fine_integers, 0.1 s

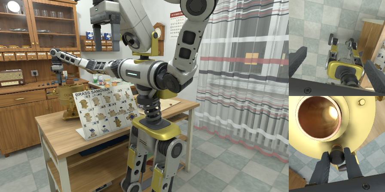R 282 -715 293, 0 0 -100, 44 90 0, 27. L 307 148 528, 0 0 -100, 0 -100 0, 110. Base. Camera 559 662 524, -59 -76 -27, -79 62 -1
28231,-71464,29290,-7063,-30593,34,2717,30733,14756,52807,-31409,3,9,11000,0,0,0

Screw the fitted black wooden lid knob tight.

28231,-71465,29290,-7187,-30564,34,3965,30737,14763,52801,-31409,3,11,11000,-23,0,0
